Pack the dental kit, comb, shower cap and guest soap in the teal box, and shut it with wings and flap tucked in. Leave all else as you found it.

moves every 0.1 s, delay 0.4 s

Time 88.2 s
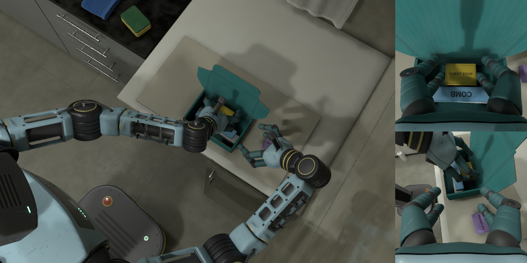C574 R542771327447567553571500571069t519457631i519542631m481542631r481457631e516754247 L521788356540570559583500444070t518543631i519457631m481462631r481538631e423755337

R499479498502512503500 L495480494500501499500r500504500e500494506
R500469498504518504500 L490469491501502498500m500497500
R499463497505521505500 L484460490502504497500
R499460499505523506500 L480451495503506496500
R499460501505524506500 L478444502504508495500
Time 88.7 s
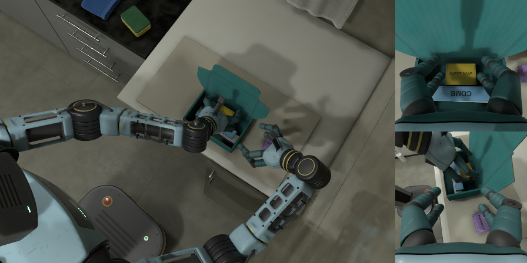C574 R542768327449565556574500567070t519457631i519543631m481542631r481457631e516755245 L521786356540570559583500444070t518543631i519457631m481458632r481542631e423755337

R500464506503525506500 L477440508505510494500e482493532
R500469511501526505500 L478438513505511493500e481490533
R501476518498525503500 L481439518505513493500e481487532
R501483525495525502500 L487443525504513494500e483486528
R502490531492524501500 L498458535501514497500e486485523
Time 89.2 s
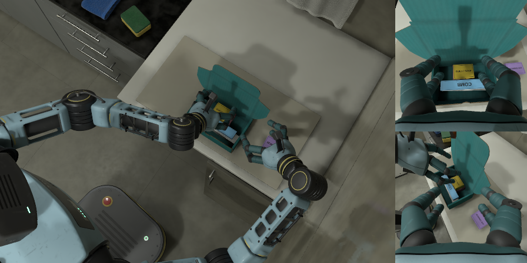C574 R543753328467559574592504538070t519457631i519543631m481543631r481457631e516757237 L514765355551564558577497436070t518543631i519457631m481457632r481543631e418754346

R502496535490524500500 L505475544497513500500e490485518
R503498538489524500500 L500490546493512506500
R503500539489523499500 L490497541490511510500
R502500535490521499500 L482500532490509511500
R500500529491517499500 L480501523491507510500
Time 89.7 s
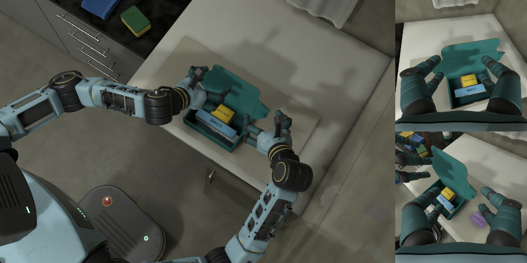C574 R545748338491565575600508505070t519457631i519543631m481543631r481457631e517755241 L512748367563561548564495423071t518543631i519457631m481457632r481543631e412749357

R499500519494512499500 L485501513494504507500
L491500507
hold
hold
hold
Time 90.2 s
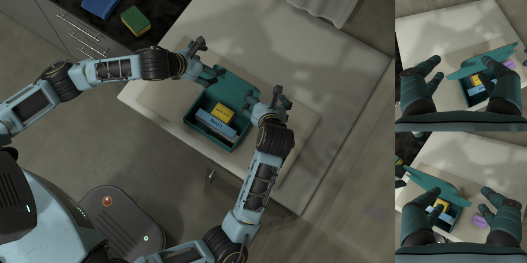C574 R546749350507574567598507482070t519457631i519543631m481543631r481457631e516749253 L507748377559573535556494418071t518543631i519457631m481457632r481543631e408746362

hold
hold
R499499500e493508512
Re487514519
Re482517525
Re482515524
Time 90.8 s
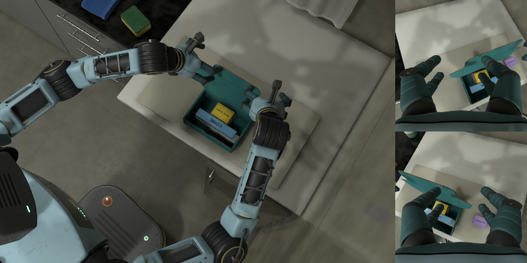C574 R546749351510574566598506479070t519457631i519543631m481543631r481457631e516749254 L506749378558574534556494418071t518543631i519457631m481457632r481543631e408745362

hold
hold
hold
R499499499
R499499499500500500500
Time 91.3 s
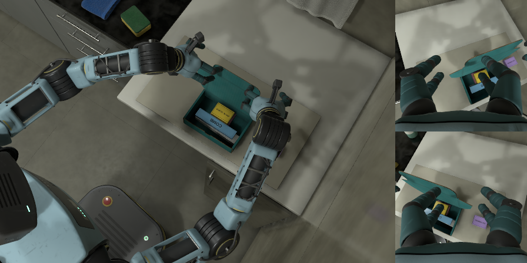C574 R546749351509574566598506479070t519457631i519543631m481543631r481457631e511754261 L506749378558574534556494418071t518543631i519457631m481457632r481543631e408745362

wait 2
R504502508 L504503507i500501500
R509506515 L508507515500499499500
R510511518503500499500 L510512517502499497500
R508515515508500499500 L507515515504499493500
R504516506514501497500 L502517508508499488500
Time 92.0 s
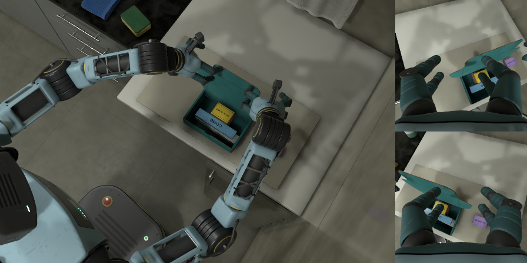C574 R547749351509574566598507479070t519457631i519543631m481543631r481457631e510754262 L507749378558574534556494418070t518543631i519457631m481457632r481543631e408745362

R500515498519501496500 L496515501511498484500e475529506
R497513493522502495500 L494514495513498481500
R495513491523502495500 L492514493514498480500t500499500
R495515490524502494500 L492515492514499480500r500499500
R495517489524501494500 L492517492514499480500r500498500
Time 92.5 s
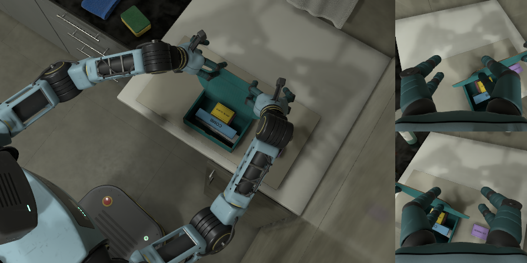C574 R550754356511564576598507480070t519457631i519543631m481543631r481457631e508759261 L509754383566563541557493418070t519544631i519457631m481457632r481544631e405750362

R494517488523501494500t499501500 L491517490514499481500r500499500
R493516487521501495500 L490516488513499483500
R492515486517502496500 L490515486511499486500e479524491
R492515486513501497500 L490515487508499490500
R492514487510501497500 L491514487507500492500
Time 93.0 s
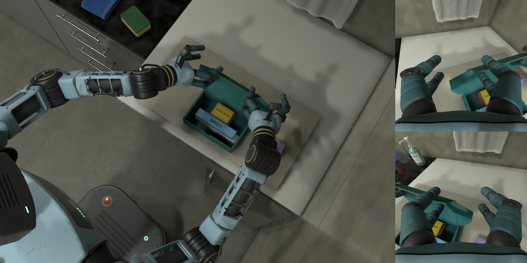C574 R548759353516539591598507480070t519456631i519543631m481543631r481457631e500776250 L507759381577538551557492418070t519544631i519457631m481457632r481543631e393764362

R492513487509500496500 L491513488507500493500e487521486
R491509487511500494500t500502500 L491509487510500492500t499499500e487525480
R490505486513500492500 L490506487512500491500e487528475
R490504484512500493500 L489504485512500492500e487527472
R490503483509501494500 L488503485509499494500t500499500e488525472
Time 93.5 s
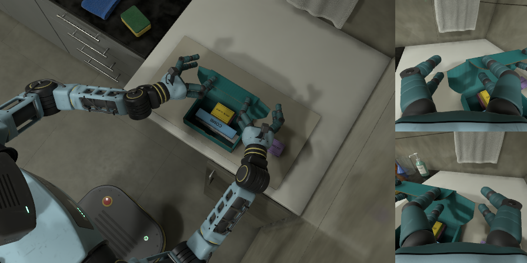C574 R546764348519520596598506480070t518457631i519543631m481543631r481457631e491785241 L504764376581520554557494418070t519543631i519457631m481457632r481543631e386772358

R493501483506501496500 L486502488506499496500e488520477
R498499484 L485500493e488514484
R507498486 L482498502e485508494
R514498488t499500500 L481498510
R516504490 L483504513501500500500
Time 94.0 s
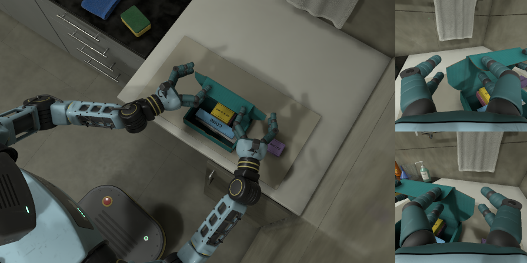C574 R542765342520505598598501480069t519458631i519543631m481543631r481457631e484789234 L500765370583505556556499417069t518543631i519457631m481457632r481543631e381782349

R514511492501500499500t500499500 L486511511501500499500e484506495
R509518494 L490518507502500499500e488511485
R503521496501500499500 L494521502
R499516498501500499500 L497516499t500501500
hold
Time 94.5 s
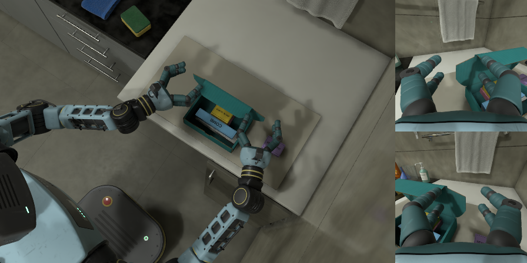C574 R547766338520504598598500480069t518457631i519543631m481543631r481457631e485789231 L494766373583504556556500417069t518543631i519457631m481457632r481543631e375784347

hold
hold
hold
hold
R498499507499497500500t500505500i500495500m500495500r500504500 L506499503500503500500t500495500i500505500m500504500r500495500
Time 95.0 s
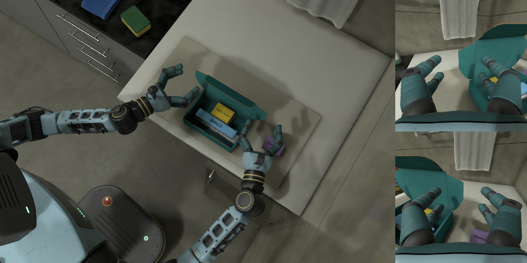C574 R548772337520502598598500480069t518457631i519543631m481543631r481457631e483790231 L492772373583502556556501417070t518543631i519457631m481457632r481543631e372788343

R498499514499494501500 L514499506499507500500
R499499521499492501500i500496500m500496500r500504500 L519499510499510501500
R500499522499492501500t500504500i500493500m500493500r500507500 L520499512499510501500t500496500i500507500m500506500r500493500
R502499521499493500500t500501500i500499500m500499500r500502500 L517499513499509500500t500499500i500501500m500500499r500499500
R503499517499494500500m500501500 L514498512499508500500m500500499
R503498511500496500500t500499500i500502500 L509498508m500499500
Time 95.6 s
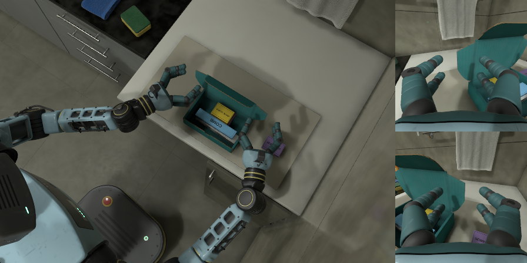C574 R547772340516503599599500484061t518462631i519539631m481539631r481460631e486788234 L496772375585503552552500415061t518539631i519461631m481460632r481539631e374786345

L504499504500503500500
hold
hold
hold
Li500508500m500509500
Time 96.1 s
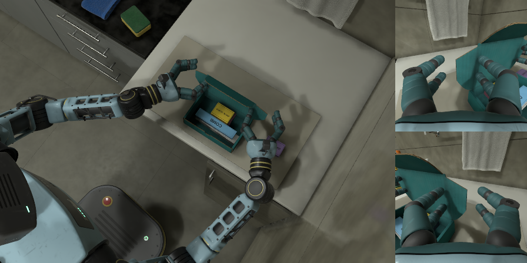C574 R549772347508504600600500492059t518463631i519537631m481538631r481463631e490786239 L502772379590504544544499410058t518537631i519463631m481462631r481538631e377782351

Li500505501m500506501
L499499500i500510499m500510499
Li500510499m500510499
Li500510498m500510498
Li500510498m500510498
Li500510498m500510498
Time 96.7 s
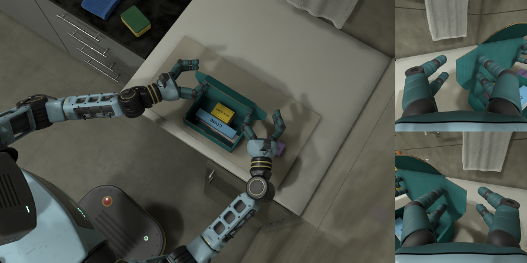C574 R549772347508504600600501492059t518463631i519537631m481538631r481463631e490786240 L502772379590504543543500410053t518537631i519469631m481468632r481538631e377782351

Li500510497m500510497
Li500509497m500510497
Li500509497m500509497
Li500509496m500509496
Li500509496m500509496
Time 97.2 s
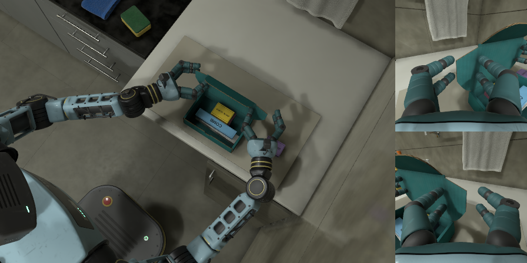C574 R549772347508504600600501492059t518463631i519537631m481538631r481463631e490786240 L502772379590504543543500410037t518537631i519484628m481483629r481538631e377782351

Li500509496m500509496
Li500508495m500509495
Li500508495m500508495
Li500508495m500508495
Li500508495m500508495
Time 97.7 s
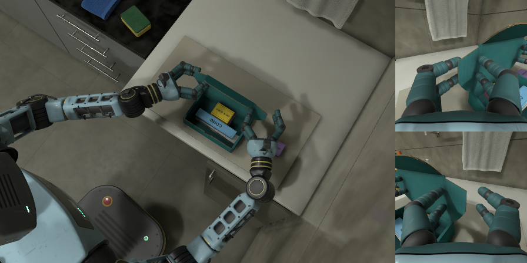C574 R549772347508504600600501492059t518463631i519537631m481538631r481463631e490786240 L502772379590504543543500410025t518538631i519496623m481496624r481538631e377782351

L500500499i500508494m500508494
Li500507494m500507494r500499500
Li500507494m500507494
Li500507494m500507494
hold
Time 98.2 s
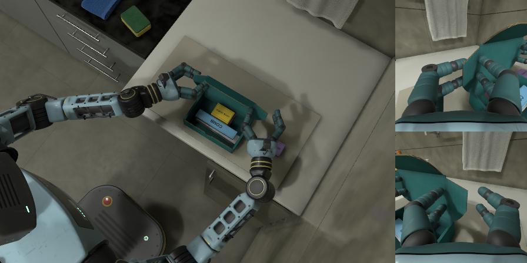C574 R549772347508504600600501492059t518462631i519537631m481538631r481463631e490786240 L502772379590503543543500410015t518538631i519507617m481507617r481539631e377782351

hold
Ri500495500m500495500
Ri500493501m500493501
Ri500490499m500490499
Ri500490499m500490499
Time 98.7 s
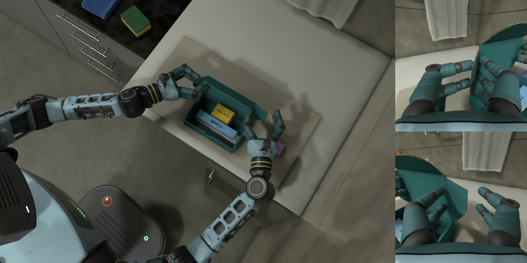C574 R549772347508504600600501492059t518463631i519537631m481538631r481463631e490786240 L502772379590503543543500410009t518538631i519513612m481513612r481538631e377782351

Ri500490499m500490499
Ri500490498m500490498
Ri500490498m500490498
Ri500490497m500490497
Ri500490497m500490497
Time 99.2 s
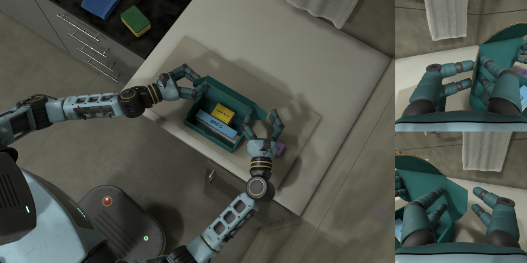C574 R549772347508504600600501492047t518463631i519526631m481526631r481463631e490786240 L502772379590503543543499410009t518538631i519513612m481514612r481538631e377782351

Ri500491497m500491497
Ri500491496m500491496
Ri500491496m500491496
Ri500491496m500491496
Ri500491496m500491496
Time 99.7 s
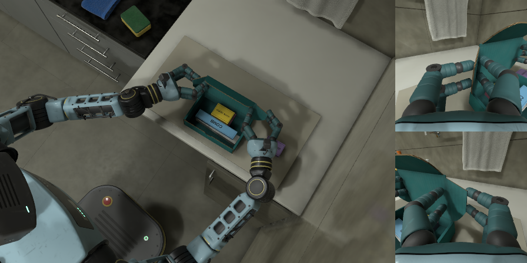C574 R549772347508504600600501492033t518463631i519512627m481512627r481463631e490786240 L502772379590503543543499410009t518538631i519513611m481514612r481538631e377782351

R498499500i500492495m500492495
R495500501500503500500i500492495m500492495 L501499497500497500500
R492500502500505500500i500492495m500492495 L503499494500494500500
R489500502500508500500i500492495m500492495 L505499492500492500500e515506485
R489499502500508500500i500492494m500492494 L505499491500491500500
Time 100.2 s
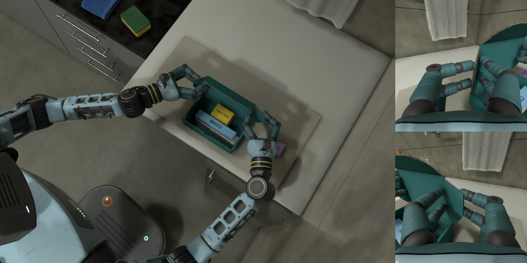C574 R549772347508504600600501492022t518462631i519500622m481500622r481462631e490785240 L502772379590503543543500410009t518538631i519513611m481514612r481538631e377782351

R489499502500508500500i500493494m500493494 L505499491500491500500
R489498502500508499500i500493494m500493494 L504499491500492500500
L503499494500494500500
hold
hold
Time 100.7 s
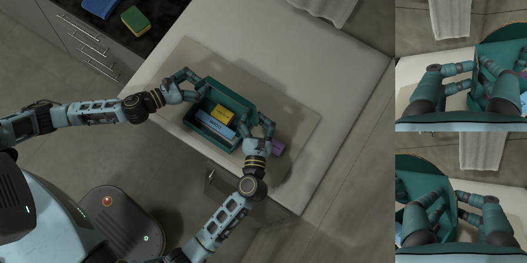C574 R546772347516504599599501483013t518462631i519492616m481492616r481462631e486788238 L504772376586504551551500414008t518538631i519514610m481514611r481538631e381784346

Lm500501499
hold
hold
R499499499 L497499500
R500499497i500499499m500499499 L496499500
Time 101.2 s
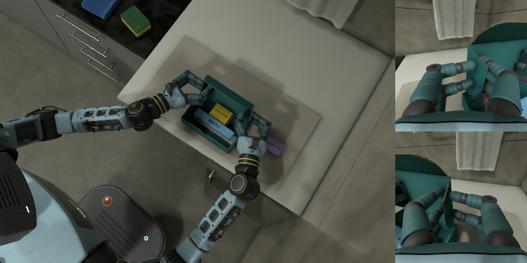C574 R545772348521504598598500479010t518462631i519489614m481488613r481462631e484789238 L504772375583504555555500417008t518538631i519514610m481514611r481538631e383785343

R501499495t500499500i500501500m500501500 L494499501t500501500i500499500m500499500r500501500
R502499494r500499500 L493499501t500499500r500499500
R503499493t500499500i500501500r500499500 L492499501t500496500r500496500
R503499492 L491499500t500493500r500493500
R502499489i500509506m500509506 L488499498i500491507m500490507
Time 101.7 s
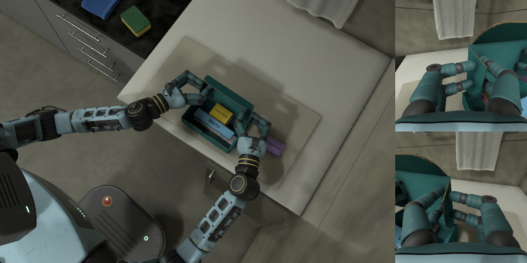C574 R545772347521504598598500479011t518462631i519489614m481489613r481462631e484789237 L504772375583504555555500417008t518538631i519514610m481514610r481538631e383785343

R501499485i500513508m500516509 L485499496i500482512m500478513
R500499481t500501500m500516508r500503500 L482499494m500482511
R499499478t500504500i500519508m500520508r500506500 L481499493i500477510m500477510e483502502
R498499476497497501500t500507500i500523508m500521508r500508500 L479499492499502502500i500477509m500478508
R498498474493494502500t500507500i500523508m500520507 L478499491498504504500i500478507m500480507
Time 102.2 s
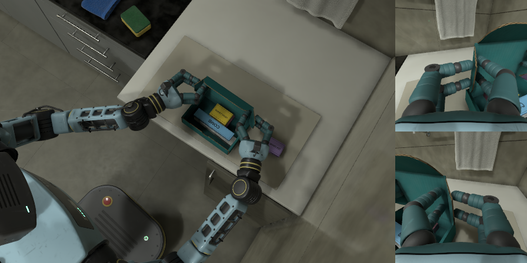C574 R546772344521504598598500479020t518461631i519496619m481497619r481461631e484789235 L500772375583504555555500417009t518531631i519506617m481505617r481532631e379786343

R500497477488489501500i500517505m500515505 L477498492496509508500i500484505m500485505
R503496481485486501500i500511503m500510503 L479497494495513511500i500490503
R506496486483483500500m500506501 L482496499494517514500m500494501
R509495490482482500500 L486496504494519514500i500497500
R510495492482481500500i500502500m500502500 L487496507494521515500i500498500
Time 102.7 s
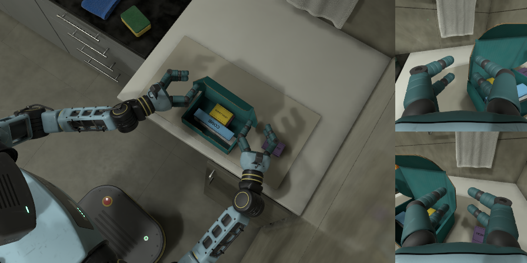C574 R546772334514512598599500485041t518468631i519526630m481526630r481469631e486788227 L491772372586510551551500414041t518531631i519474630m481474630r481531631e371786346

R511494493482482500500 L488495509495520514500
R510495493484484499500 L489495509495518513500
R508495494486487499500m500501500 L491495508496515510500
R505496495491491499500 L493496506497510507500e493468520
hold
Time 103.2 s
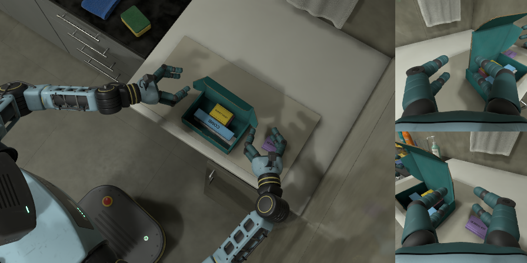C574 R549771331493532594600499508046t518469631i519530631m481530631r481469631e501777227 L487772373592528529530501405045t518531631i519470631m481470631r481531631e362771363

hold
hold
hold
hold
hold
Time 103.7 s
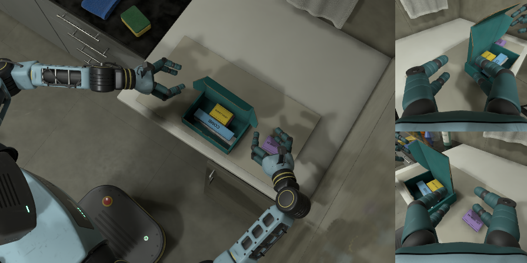C574 R551770329482544588598500520046t518469631i519531631m481531631r481469631e508771230 L485771374591537516517500401045t518531631i519470631m481469631r481531631e359760370

hold
R506499508497496499500t500505500i500495500m500495500r500506500 L504499504500505502500t500495500i500505500m500505500r500495500
R512499515495492498500 L508499510501510505500
R515498523493489496500t500505500i500495500m500495500r500506500 L513499518501515507500t500495500i500505500m500505500r500495500
R513497526492487496500t500505500i500495500m500495500r500506499 L515498522501518508500t500495500i500505500m500505500r500495500
R503496524493488496500t500505500i500495500m500495500 L517495519501517507500t500495500i500505500m500505500r500495500
R493496519494489496500t500502499i500497499m500497499r500504499 L519494512501516506500t500497499i500505499m500505499r500495499
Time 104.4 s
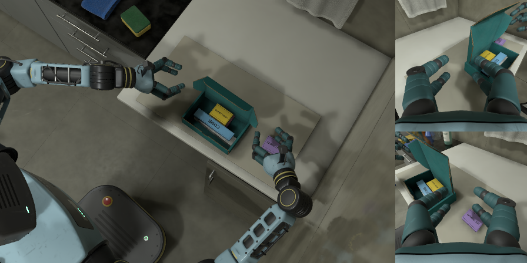C574 R552770331480546587597500523039t518472631i519528631m481528631r481473632e509768234 L486771375591539512513500401039t518528631i519472631m481472631r481528631e360758372

R484497510495490497500t500505499i500492498m500492498r500509498 L519494501501513505500t500498500i500502500m500502500r500498500
R479497503495491497500t500502500i500497500m500498500r500502500 L519496492501512505500t500497499i500504499m500504499r500495499
R478498499496491498500t500504499i500494499m500494499r500505499 L515497485501510505500t500501500i500500501m500500501r500499500
R477499499496490498500t500498501i500503501m500502501r500496501 L511498481501510505500t500501500
R477499501497490499500i500503501 L510499480501510504500
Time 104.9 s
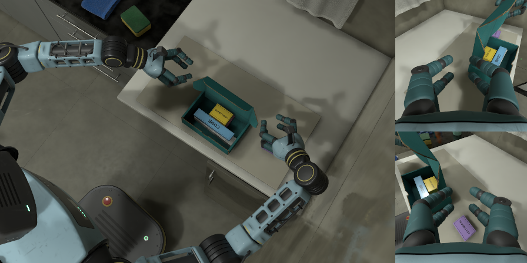C574 R553770339469554578592498539027t518478630i519521630m481521630r481480630e514758248 L493770382587548493491502400027t518522631i519479631m481478631r481522631e369749376

R478499505498490499500t500496501 L512499481501511503500t500500501i500499500r500501500
R480499508498491499500 L514498484501511503500
R482499511498493499500 L516498486501510503500
R485499512499495499500t501497501 L516499489500508502500e525495495
R487498512499496499500 L514499492500506502500t501502501
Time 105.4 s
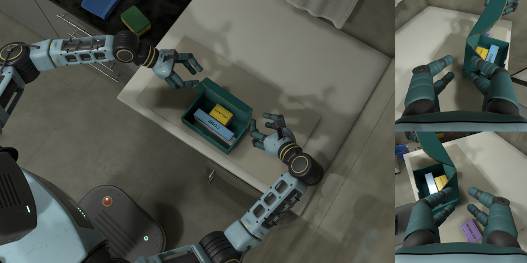C574 R545770339461559571587498550025t518480631i519521631m481521631r481479631e514758249 L498770375582554482477502403026t518521631i519479631m481478631r481521631e377748375

R490499508 L509499495
R494499505
Lt500501500
Rt500501500 L500499499
Lt500500499
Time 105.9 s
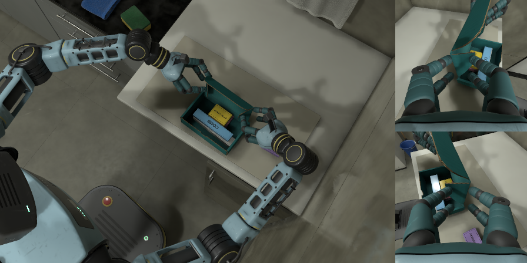C574 R540770344456561566582498557029t519477632i519522631m481521631r481479631e513756253 L504770371578556473466502406028t519522632i519478631m481478631r481521631e386746374

hold
R498499499501499499500 L498499499501500499500
R494500496504497496500t500501499 L495500495505501496500
R489501494508495493500t499502499 L492501490510502493500t499500500
R486503491512493489500 L489503487515505490500i500501500
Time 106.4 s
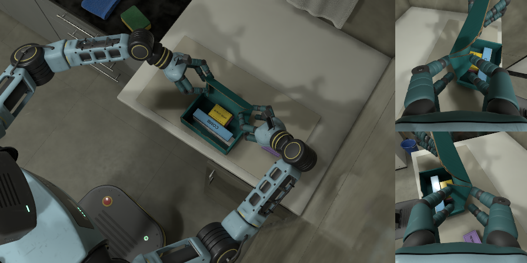C574 R539770344456561566582498557029t519477632i519522631m481521631r481479631e513756254 L505770371578557473466502406028t519522631i519478631m481478631r481521631e386746373

R486504488515492487500 L487504485517507489500
R488505487517490485500 L487505486519509489500
R490506487517489485500 L488506487520510489500t500499500
R492507487516488484500 L489507489520512490500i500502499
R493507488514487483500t501500500i500499499 L490507491520513491500t501499500
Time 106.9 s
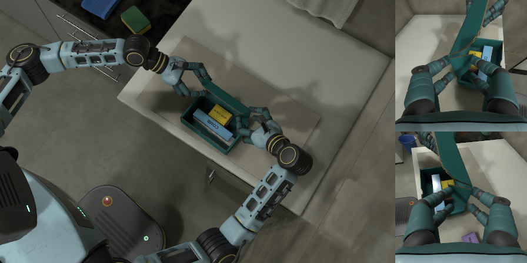C574 R536770342457558570577484561027t518479631i519522631m481521631r481479631e512762248 L502771368582553477463517409028t518522631i519477631m481478631r481521631e381748374

R495507489513487482500i500498499 L490508493520513493500
R495507490512486482500 L491507493521514494500i500503499
R496507491510485482500 L491507494521514496500
R497506492508485481500 L492506496521515498500
R498506492506485481500t500501500 L493506497520515499500
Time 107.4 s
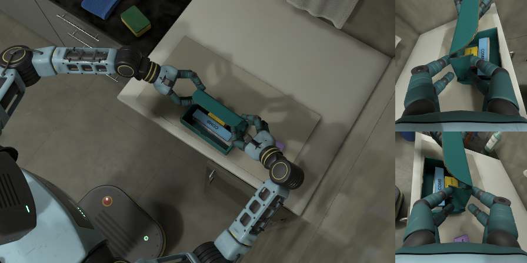C574 R533773338458552574560455566028t519479631i519523631m481521631r481479631e509768241 L499773364585548478454546424028t519522631i519477631m481478631r481521631e375751374

R499505493505485480500i500497499 L493505497520515501500i500504499
R499504494504484480500 L494505497520515502500
R499504495503485480500t500502500 L495504498520515504500
R499503496501486482500i500495499 L495503499517513504500i500505499
R500502496500489485500i500495500 L496502499514511504500t499498500i500506500
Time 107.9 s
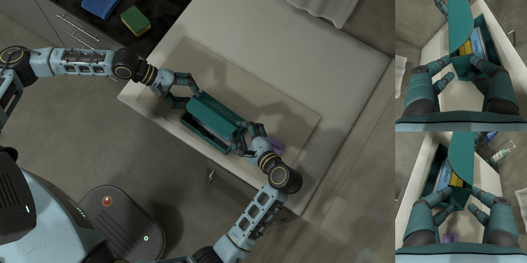C574 R532776335457555572532435569030t519477631i519523631m481521631r481479631e509768239 L496776362582552475443565450029t519522631i519477631m481478631r481521631e374751375

R499501498500493490500t499501500 L497501499509507503500i500505500
R499500498
hold
Ri500499500 L499499499501501500500
Li500501499
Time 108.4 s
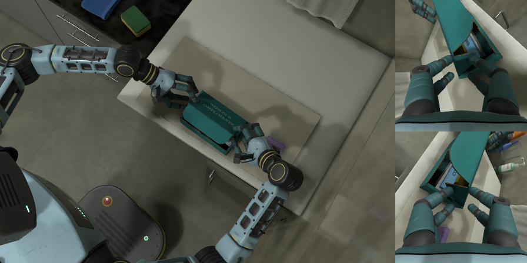C574 R533777333458563566504429571025t519479631i519520631m481521631r481479631e510766239 L494778362575561474434571475025t518521631i519480631m481478631r481521631e376748375

Rt500499500i500500499
Lt501500499
R499498499t501495500i500505500m500505500r500495500 Lt501503500i500498500m500498500r500502501
R503493494500502500500i500506500
R507486488500505500500 Li500497500r500502500
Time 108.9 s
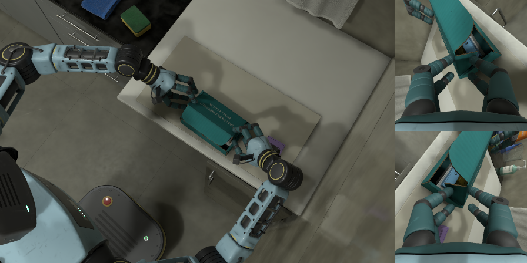C574 R533777333459564565502429571025t518479631i519520631m481521631r481479631e511766239 L494778362574562474433571478024t518521631i519480631m481478631r481521631e377748375

R504478480501512500500t500499500
R497471475501518501500
R489468473501523501500 Li500499500
R482468476501524500500
R475473486500524498500
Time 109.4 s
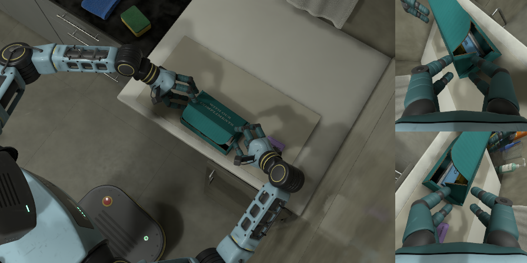C574 R534773329464564568508429570035t519474631i519525631m481526631r481474631e511766236 L494778362574562474433571478031t519524631i519477631m481477632r481523631e377748375

R470479498499524495500 Lt499500500
R464485510497523493500
R461490519496523491500 Li500501500
R458493524496522490500
R458494527496522489500
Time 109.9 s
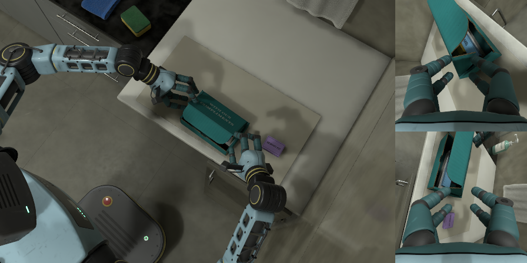C574 R529763323486564576526429565035t519474631i519526631m481526631r481474631e509768222 L494778362574562474433571478032t519524631i519476631m481477632r481523631e377748375

R458494527496522489500 Lt501500500
R459495527496522489500 L498499501
R463500524496520490500 L494498505499499500500i500502500e496496502
R470507521496518491500 L489496509497499502500
R478512515496514493500 L488499507492496504500
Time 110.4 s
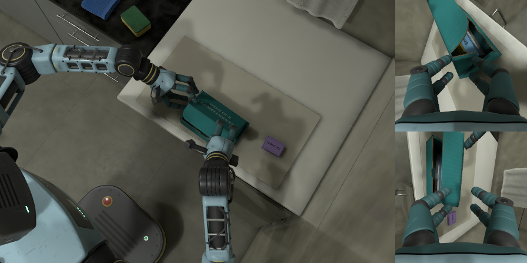C574 R514761332518569570536429560036t519474631i519526631m481526631r481474631e510768231 L494778362574562474433571478032t518524631i519476631m481477632r481523631e377748375

R485515510496510495500 L490503502487493507500
R492512505 L493507498484491509500
R496508502 L495508496482490511500i500500499
L495509495481489511500i500499500
Rt500499500 L495509494480489512500i500499500
